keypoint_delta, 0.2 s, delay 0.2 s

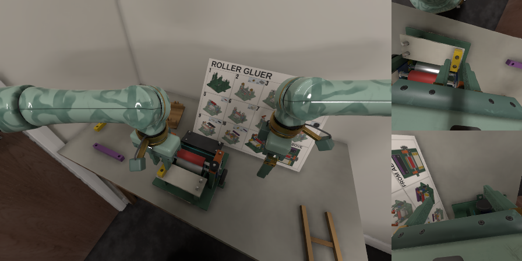R 202 403 254, 0 100 0, -43 0 -90, 110. L -96 411 239, -1 100 0, -91 0 42, 28. Base. Head 0 49. Camera 535, 0 75 66, 100 0 0

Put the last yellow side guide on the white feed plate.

R500500500501500504498500496 L434492519486498492493503516 B500500500
